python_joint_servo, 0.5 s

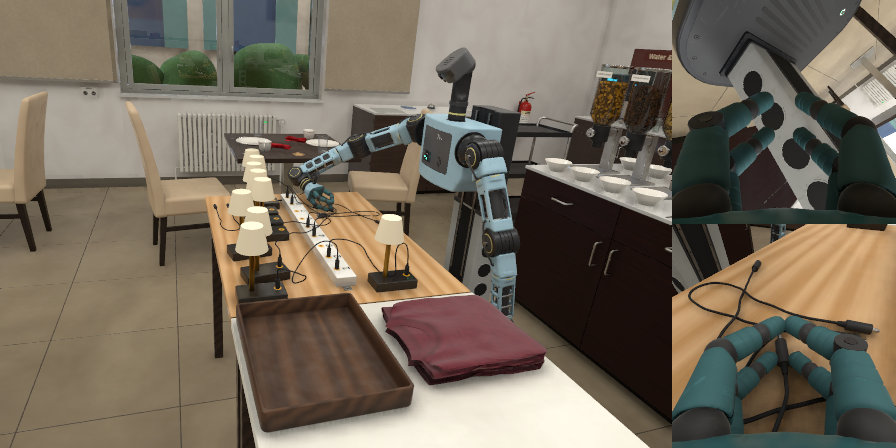R joints 59 44 -86 41 145 -107 -39, 421 -266 827, -46 82 -32, 87 49 0, 0, tips 19 -6 130, 19 8 130, -19 12 130, -19 -14 131. L joints -6 33 -97 33 7 50 -146, -26 223 473, -10 -77 -63, 66 -53 53, 17, tips 19 17 131, 19 -17 131, -19 -16 131, -19 17 131. Torso joints 667. Base. Camera 966 1540 1465, -29 -89 -36, -96 28 7
right.servo_j([1.031, 0.762, -1.506, 0.716, 2.536, -1.866, -0.685])
right.gripper.move(0.000)
right.move_thumb(0.019, -0.006, 0.130)
right.move_index(0.019, 0.008, 0.130)
right.move_middle(-0.019, 0.012, 0.130)
right.move_ring(-0.019, -0.014, 0.131)
left.servo_j([-0.098, 0.582, -1.698, 0.581, 0.116, 0.879, -2.548])
left.gripper.move(0.017)
left.move_thumb(0.019, 0.017, 0.131)
left.move_index(0.019, -0.017, 0.131)
left.move_middle(-0.019, -0.016, 0.131)
left.move_ring(-0.019, 0.017, 0.131)
torso.move(0.667)
base.move(0.000, 0.000, 0.000)

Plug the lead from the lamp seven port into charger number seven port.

right.servo_j([1.031, 0.761, -1.506, 0.714, 2.536, -1.866, -0.686])
right.gripper.move(0.014)
right.move_thumb(0.019, -0.015, 0.131)
right.move_index(0.019, 0.015, 0.131)
right.move_middle(-0.019, 0.017, 0.131)
right.move_ring(-0.019, -0.016, 0.131)
left.servo_j([-0.097, 0.582, -1.698, 0.582, 0.116, 0.878, -2.547])
left.gripper.move(0.018)
left.move_thumb(0.019, 0.016, 0.131)
left.move_middle(-0.019, -0.017, 0.131)
